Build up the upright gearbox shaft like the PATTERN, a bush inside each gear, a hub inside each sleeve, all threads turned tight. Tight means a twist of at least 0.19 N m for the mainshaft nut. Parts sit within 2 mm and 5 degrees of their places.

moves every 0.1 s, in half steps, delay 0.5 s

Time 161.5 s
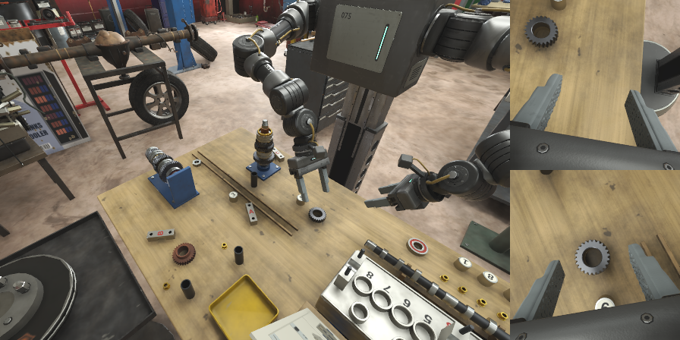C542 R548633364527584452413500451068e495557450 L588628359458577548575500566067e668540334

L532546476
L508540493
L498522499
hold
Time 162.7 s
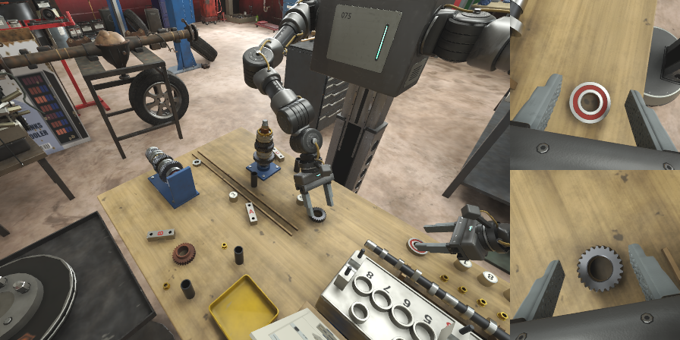C542 R551644362526584452413500451068e503566447 L616643338452575545569500573067e683545341

hold
hold
R499500502500500500473
hold
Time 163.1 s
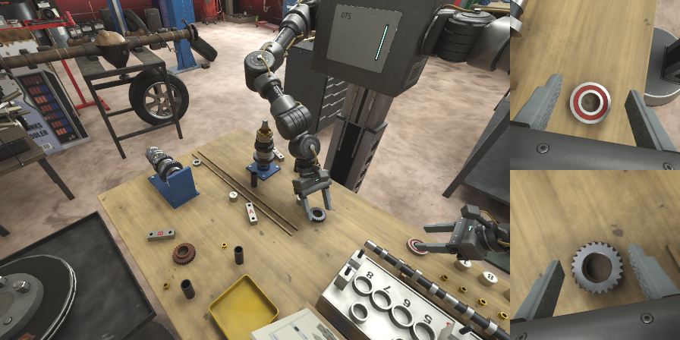C542 R551650363526584452413500451068e504569447 L615643338452575545569500573067e683545341

hold
hold
hold
hold
hold
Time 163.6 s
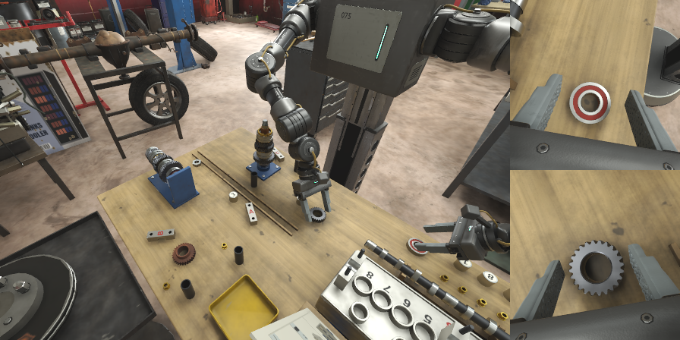C542 R551651363526584452413500451068e505570447 L615643338452575545569500573067e683545341

hold
R500472500
R499442502
R496406503
R493386514500498500500
R473388540
R451404569501498498500e421432549
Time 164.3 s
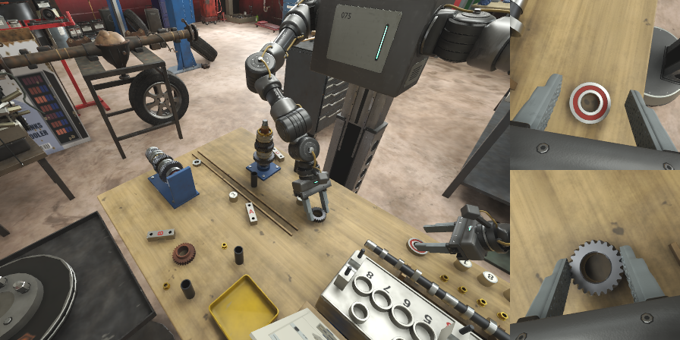C542 R551651363526584452413500451052e505570447 L615643338452575545569500573067e683545341

R437420589501498498500
R432428598501496498500
R434434599
R434434599
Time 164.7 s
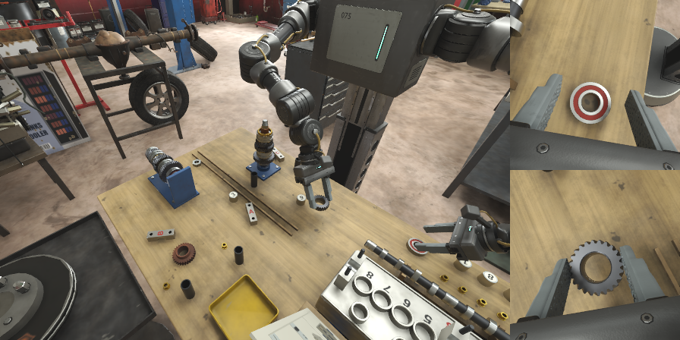C542 R550634364526584452413499451052e499559447 L615643338452575545569500573067e683545341

R434432599502498501500
R434434599502496501500
R434434599
R435436597e460450612
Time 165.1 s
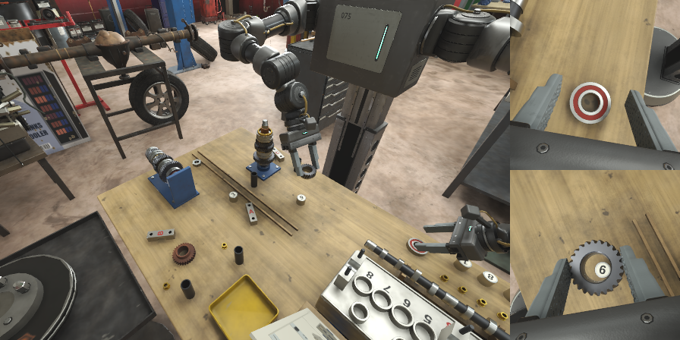C542 R540618378527584453413500450052e482547461 L615643338452575545569500573067e683546341

R438442590501498498500
R448456575
R469490547
R486518522
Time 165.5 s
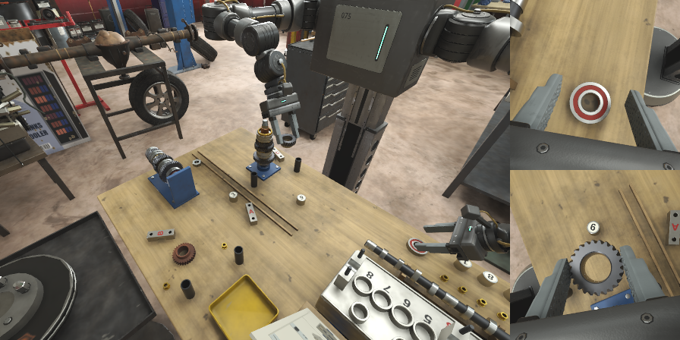C542 R525602401527584453414499449052e468537481 L615643338452575545569500573067e683545341

R495522506
hold
hold
hold
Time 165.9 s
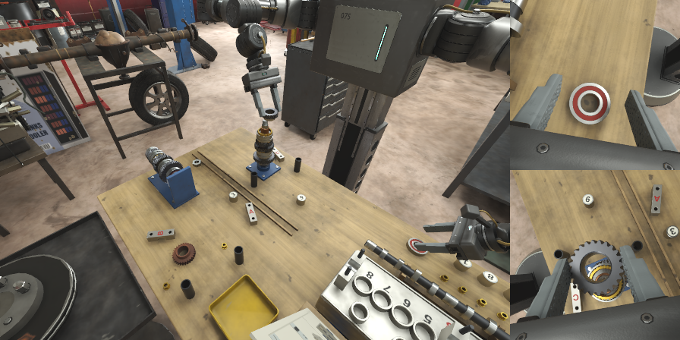C542 R512591419528584454415500448052e461530504 L615643339452575545569500573067e683546341

hold
hold
R500518500
R500536500 L500504500
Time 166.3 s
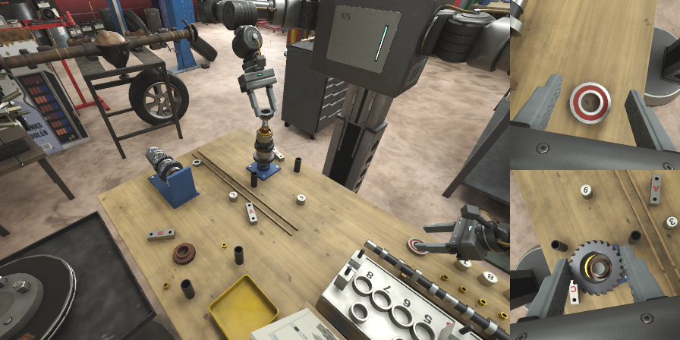C542 R510594422529584454415500448052e460532507 L615643338452575545569500573067e684546341

R499542502 L502522501
R499536502 L502540501
R499532502 L502546501
R502528501 L502540501500500500473
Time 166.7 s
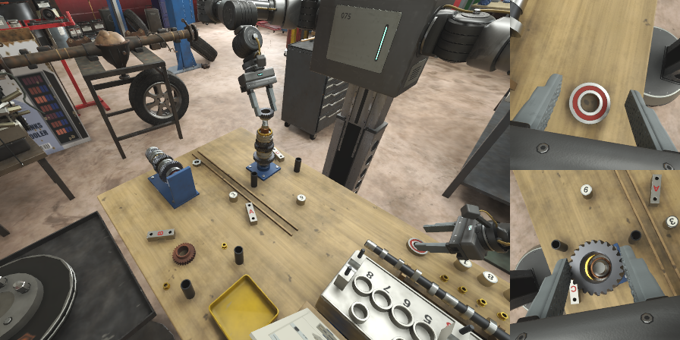C542 R510594422529584454415500448052e460532507 L615643339452575545569500573067e683546341

R500530500 L502524501
R499528502
R501518503
hold
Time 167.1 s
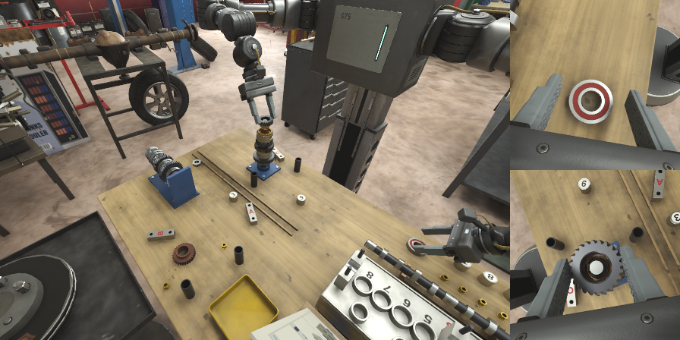C542 R510601422529584454415500447052e460538507 L616646339452575545569500573067e681547340

hold
hold
hold
hold
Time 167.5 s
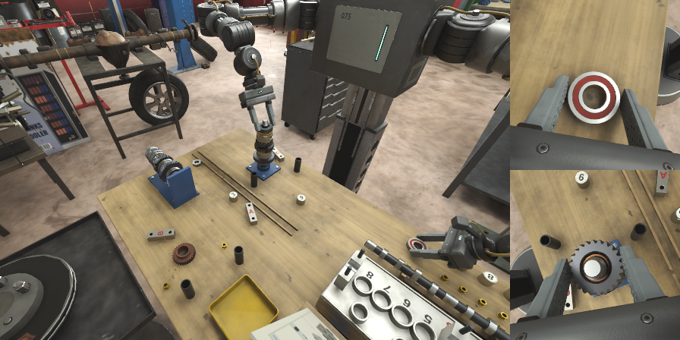C542 R510608422529584454415500447052e460542507 L616653339452575545569500573051e679550339

R500502500500500500513 L500472500
L500444500
R498500504 L496412503
R495496511 L487396512500500500500
R485492524500502500500 L459404533500498500500
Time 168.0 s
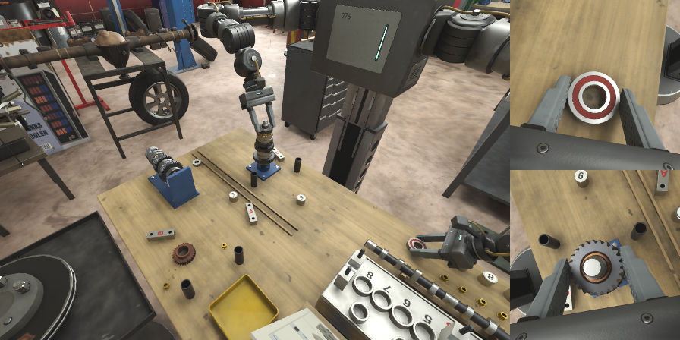C542 R510609422528584454415500448052e460543507 L616653339452575545569500573051e679550339

R475490536502508501500e494480538 L431424557
R452492545509526505500e494470542 L413444570
R432498546514544507500 L406456573500498500500e466488478
R414512528519554507500 L405462575e453488478
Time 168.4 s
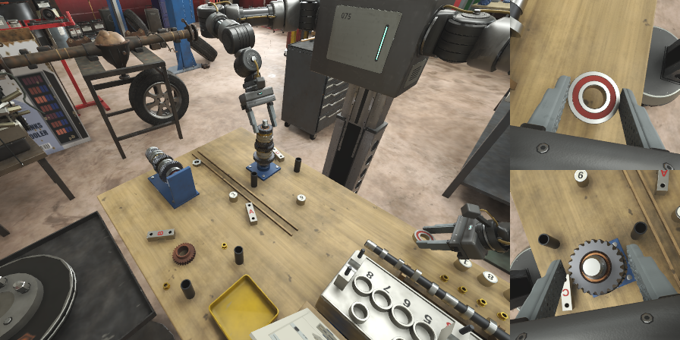C542 R510609422528584454415500448065e460543507 L615640339452576545568500573051e684546341

R402522508521556506500 L405462575501498503500e443488471
R396526496523558503500 L405464575501498503500
R391520494524562501487 L404464574502496501500
R384516494525564499500 L403464576
